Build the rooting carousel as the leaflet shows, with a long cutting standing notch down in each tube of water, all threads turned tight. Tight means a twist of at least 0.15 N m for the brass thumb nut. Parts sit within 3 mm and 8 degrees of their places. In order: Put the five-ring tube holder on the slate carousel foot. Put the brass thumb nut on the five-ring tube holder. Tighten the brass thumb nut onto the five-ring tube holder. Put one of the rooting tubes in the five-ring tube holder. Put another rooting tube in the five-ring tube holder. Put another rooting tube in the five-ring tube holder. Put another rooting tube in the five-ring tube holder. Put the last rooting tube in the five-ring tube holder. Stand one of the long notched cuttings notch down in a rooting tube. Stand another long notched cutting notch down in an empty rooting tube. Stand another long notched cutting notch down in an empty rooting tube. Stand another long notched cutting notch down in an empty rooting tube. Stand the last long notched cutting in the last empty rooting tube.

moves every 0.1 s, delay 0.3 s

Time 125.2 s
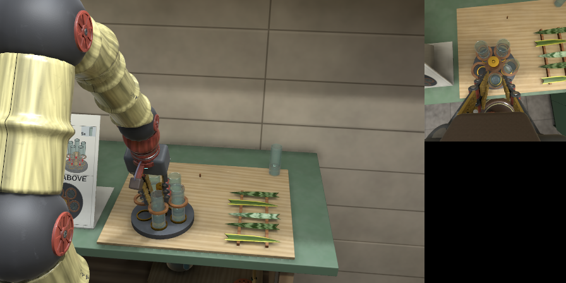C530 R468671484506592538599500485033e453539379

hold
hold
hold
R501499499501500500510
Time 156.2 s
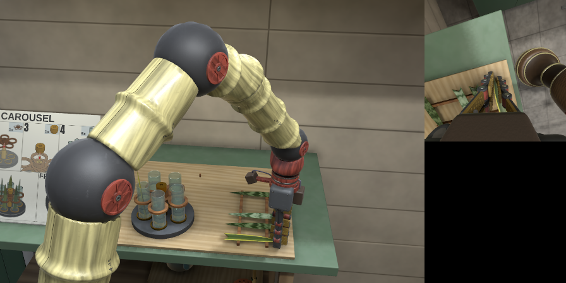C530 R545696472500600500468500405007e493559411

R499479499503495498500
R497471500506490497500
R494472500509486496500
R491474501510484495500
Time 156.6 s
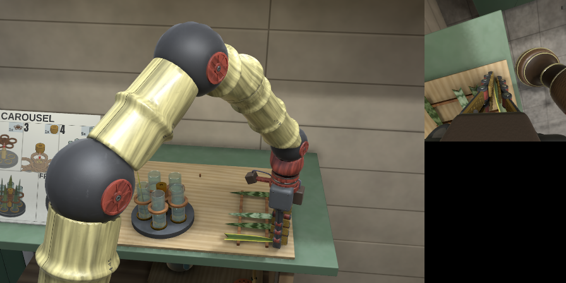C530 R544695471500600500468500405007e493558410

R489475501510483495500
R487477502510483495500
R485478502511483496500
R483479502511483496500
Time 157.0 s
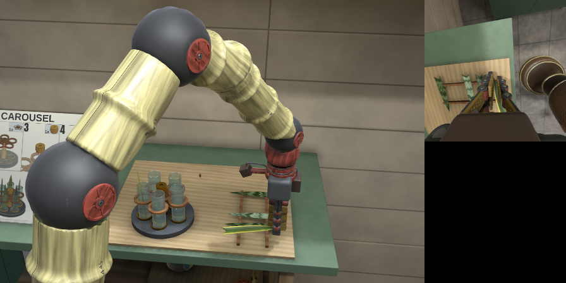C530 R542684472505599512486512402007e486551402

R483479501511483495500
R481480501510484495500
R480481502510484495500
R480481503511483495500
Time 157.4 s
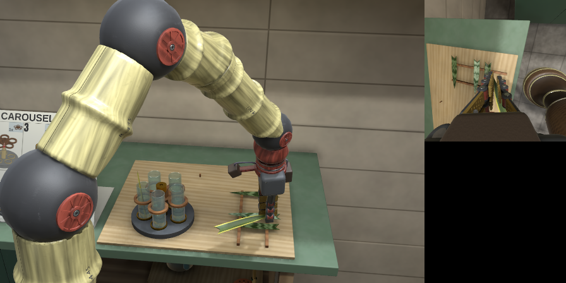C530 R537676473508596528511527404006e478545392

R480483502511483496500
R480483502511483496500e487500481
R479483502510483495500e487499484
R479483502510483495500
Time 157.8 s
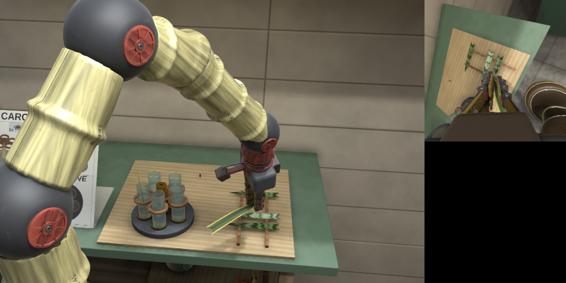C530 R529668475507590543535538414006e470542383

R478483502511482495500
R478483502511482495500
R478483502511483495500
R479483502511483495500
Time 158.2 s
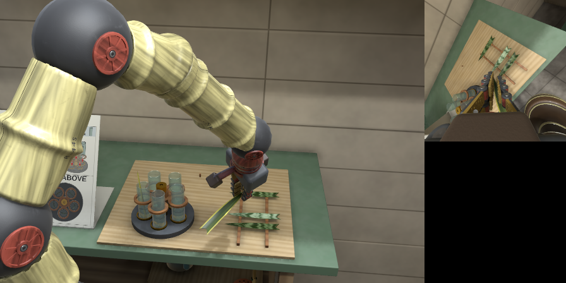C530 R520662476502583556557545431006e464542376

R479484502511483495500
R479484501510483495500
R478483501510483496500
R478483501511483496500e499501497
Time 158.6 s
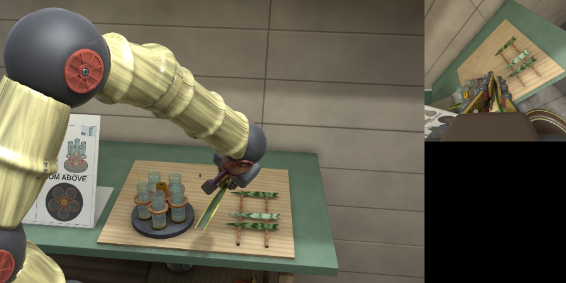C530 R512656478493574567575549455006e458545369

R478483502511483495500e500500499
R479484502511483495500e501501501
R478484502510482495500e501502502
R478483501510483495500e503501502
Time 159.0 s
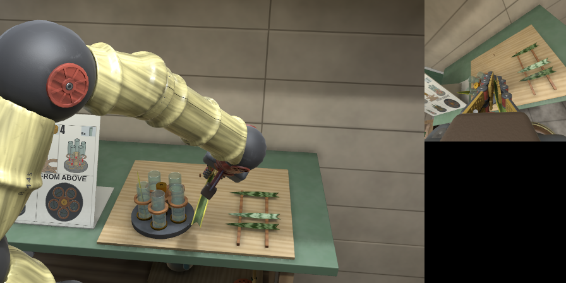C530 R503650479481564574586547481006e456547366

R478483501511483495500e504500504
R478485502511483496500e505501506
R478485502511483496500e505503507
R478485502510483495500e505503507
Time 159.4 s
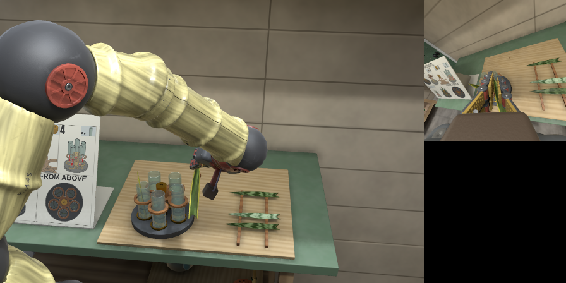C530 R494643480468556577591540509006e456547366

R478485503510483495500
R479488504510484496500
R483492504509487497500
R490495502505492498500
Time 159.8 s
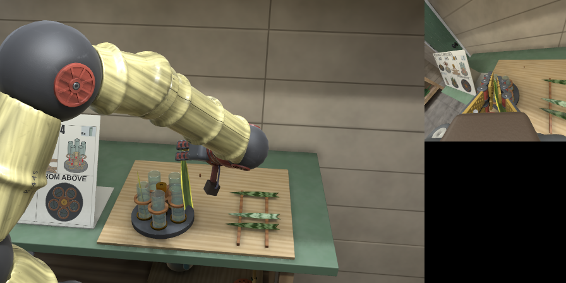C530 R485638482453547575588531536006e457548368

R496497500502497499500
R499498498
hold
hold
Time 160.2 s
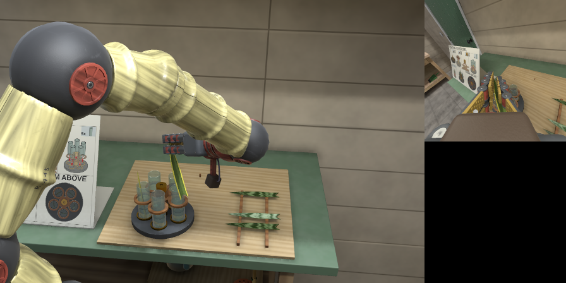C530 R478635484443542570582521554006e459549371

hold
R485501507
R471503514500499499500
R464504517
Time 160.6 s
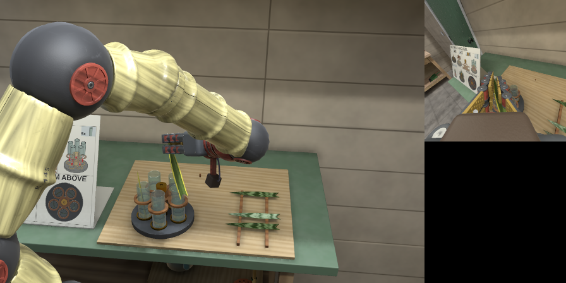C530 R478635484442542570581521554006e459549371

R467502516
R474501514
R482501511
R490502507
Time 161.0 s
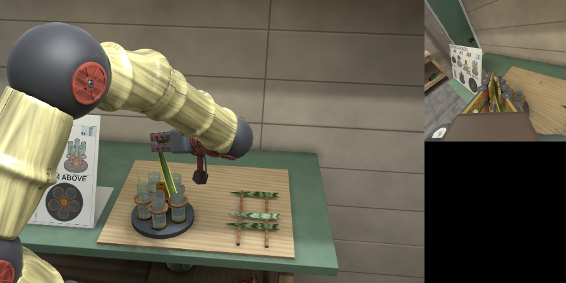C530 R469636489442543569581520555006e458549371

R495505504
R499507501
R501508498501501501500
R506506491506500505500
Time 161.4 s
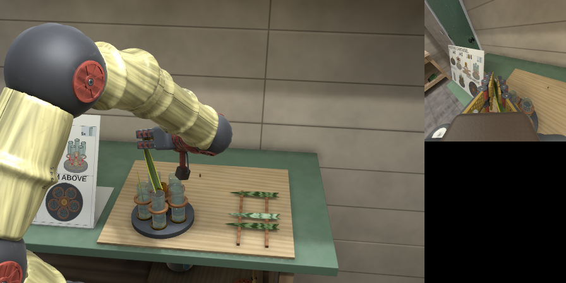C530 R461638494442543569581520555006e457549373

R511503485512500510500
R515503481515500513500
R516507481515501513500
R515514483515500512500
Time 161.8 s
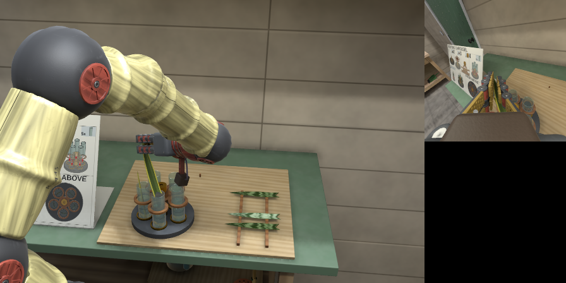C530 R461641494441539571581520555006e459551374

R513520485514500511500
R509526489510500509500
R504528493506500506500
R500524496
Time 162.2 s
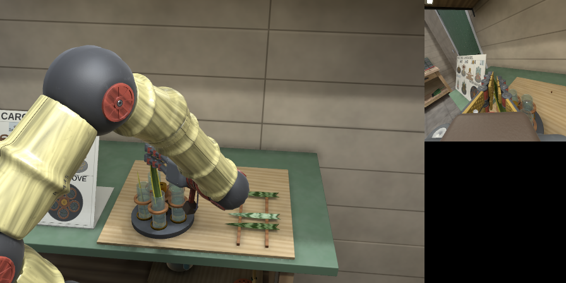C530 R467645487437514576577522560006e466559380

R499517498
R499507498
R499502498
hold
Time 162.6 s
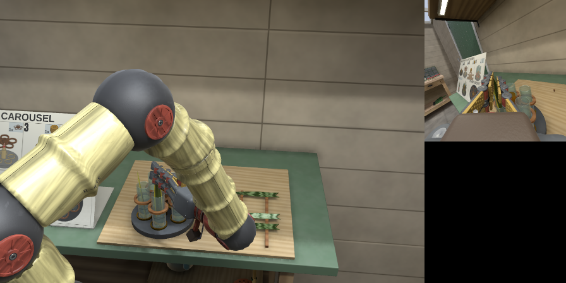C530 R470656484436500577575523562006e476569388

hold
hold
R500498499501500500500
R499501499
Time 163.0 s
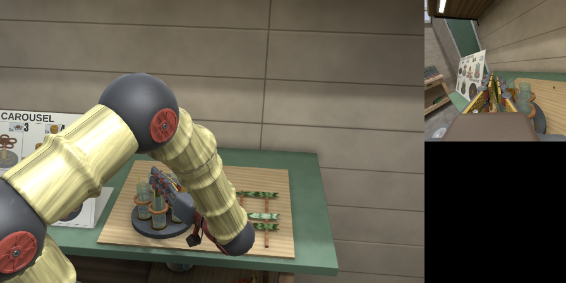C530 R470658484436500577575522562006e476570389

R499506499
R498508500
R499505500
R499502499
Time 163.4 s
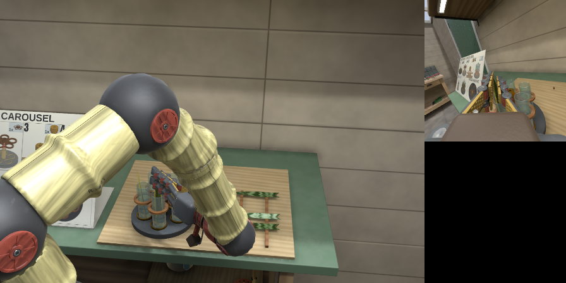C530 R470659484436500577575522562006e477571389

hold
hold
hold
R500499499499500500514
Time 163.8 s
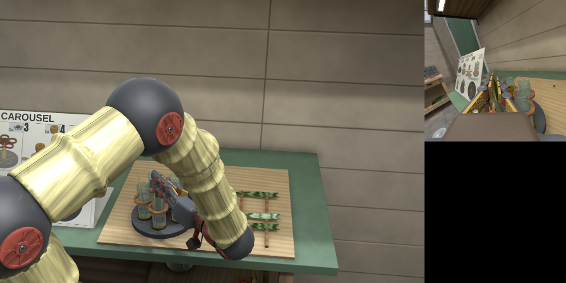C530 R470661484436500577575522562006e478572391

hold
hold
R499499498
hold
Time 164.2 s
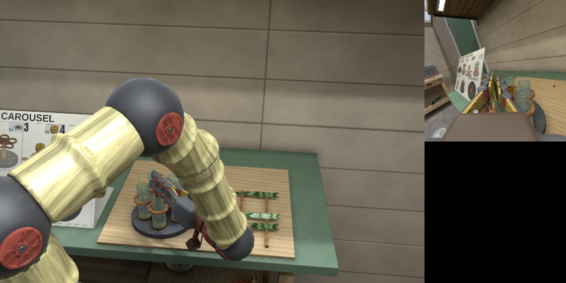C530 R470661484436500577575522562006e478573391

hold
R501498497
R507498490
R514498482500500499500
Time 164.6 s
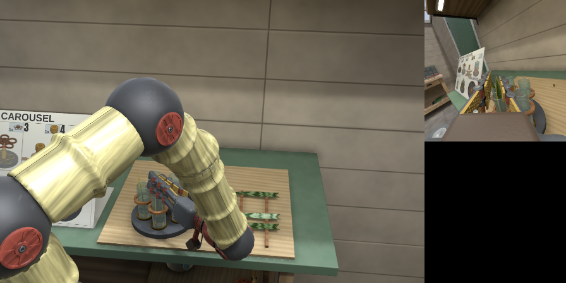C530 R470662484436500577575522562021e478572391

R518500481497497493500
R517502486494494487500
R517505493492493483500
R517507497491492483500
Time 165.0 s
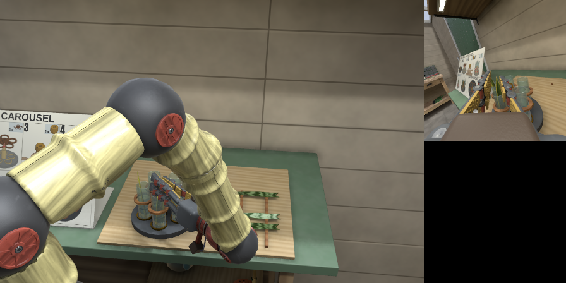C530 R473662481436501577575522562020e479572389

R518508500491492483500
R518509502491493483500
R517509503491493482500
R516509503491493482500
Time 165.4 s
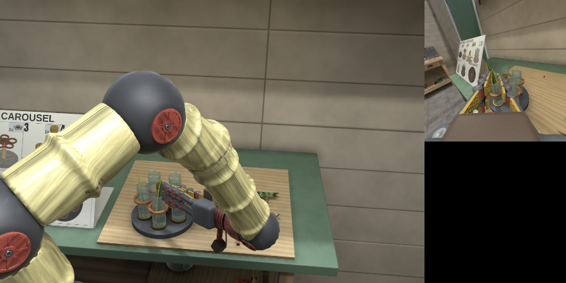C530 R480664477432521570573514567021e479568386

R516509504491493483500
R516510505492493483500
R516509506492493483500
R515509506491493482500
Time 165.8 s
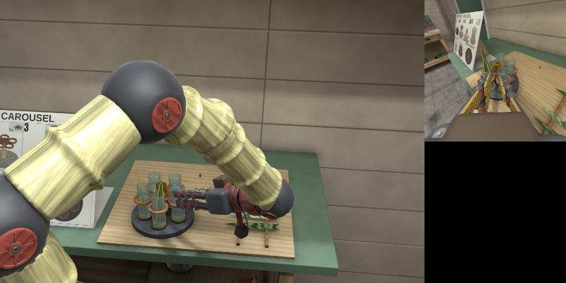C530 R488669478434546559568506573021e478564387

R515509506491493482500
R516509506491493483500
R516510506491493483500
R516510506492493483500
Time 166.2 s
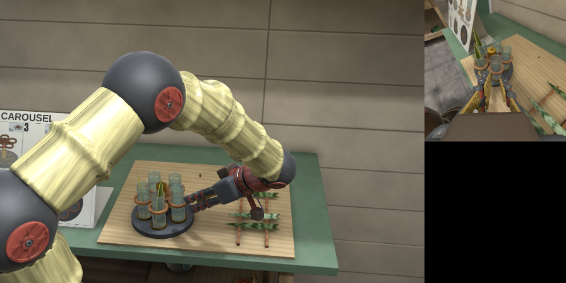C530 R494673481442568545561500579021e478563390

R515509506492492482500
R515509506492493482500
R515510506491493483500
R515511505491493483500
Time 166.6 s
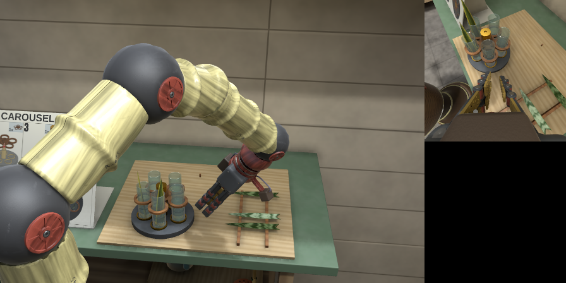C530 R501678484456585530552497585021e478562395

R515511506492493483500
R514511505492493483500
R513511504492493483500
R510510503493494485500
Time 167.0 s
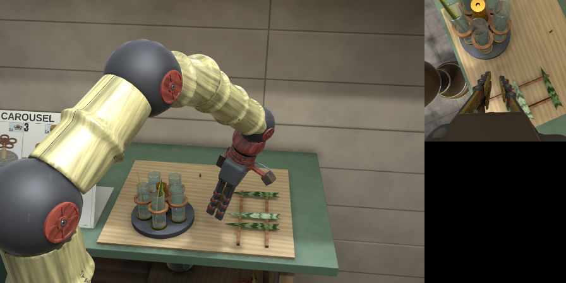C530 R508683487475596514542497591021e477562402

R505506501495496491500
R501501499498499496500
R500499497500500499500
hold
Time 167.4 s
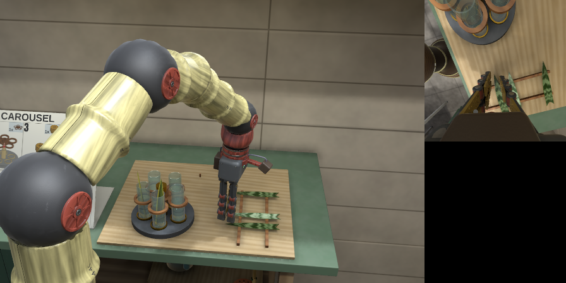C530 R514688489497600502533499594021e475565408

hold
hold
hold
R499498499
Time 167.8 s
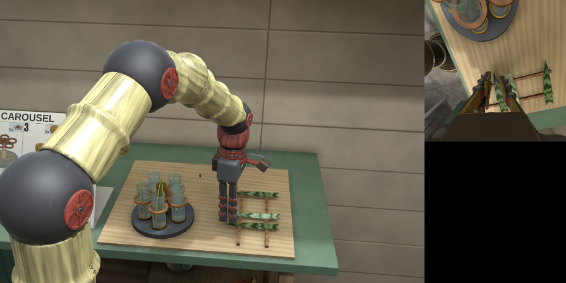C530 R514688489500600500532500595021e474565409

R498497499
hold
hold
hold
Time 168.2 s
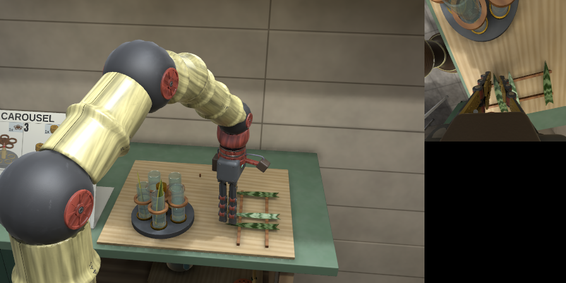C530 R514689489500600500532500595021e474565409

R500509498
R500518498
R499520498
R499512499
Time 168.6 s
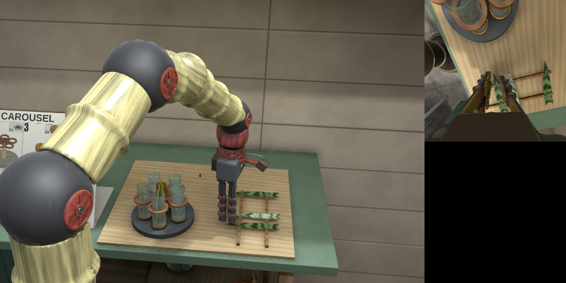C530 R514688489500600500532500595021e474565409

R499504498
hold
hold
R499501498500500500479
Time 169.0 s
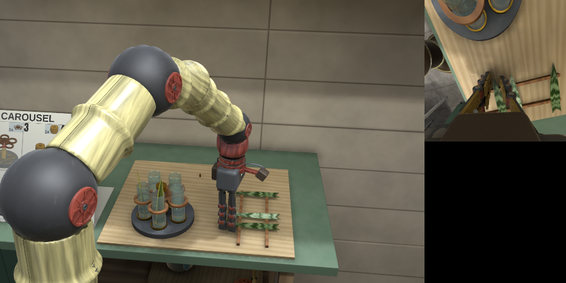C530 R514695489500600500532500595020e476568412

hold
hold
hold
hold
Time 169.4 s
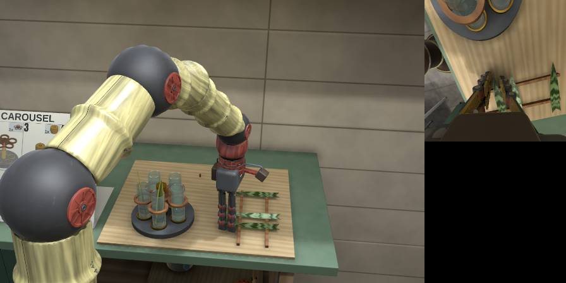C530 R514695489500600501532499595021e475568411

hold
hold
hold
hold
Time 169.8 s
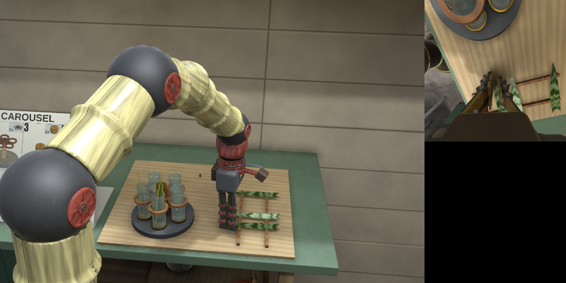C530 R514696489500600501532499595009e475568411

hold
hold
hold
R499489499500501502500
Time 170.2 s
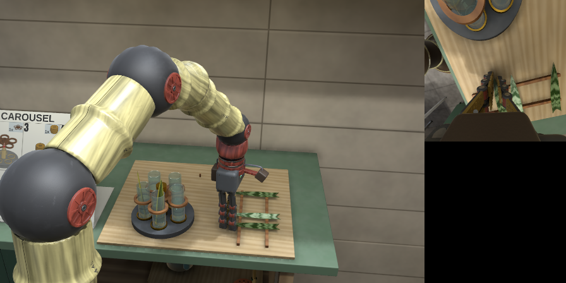C530 R514696489500600500532499595008e475568411

R499477499500501504500
R497465501502501509500
R494461501503502515500
R492460504503503519500
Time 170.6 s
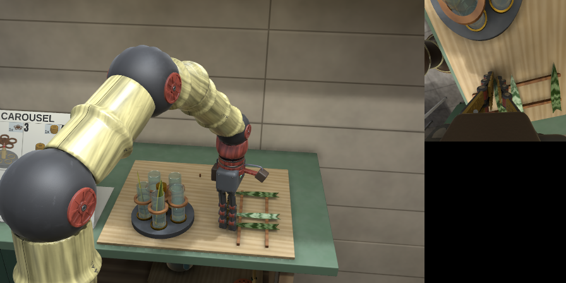C530 R514695489499600500532500595007e475567411

R489461506503503519500
R486463508503503519500
R483462509503503519500
R482463509503503519500
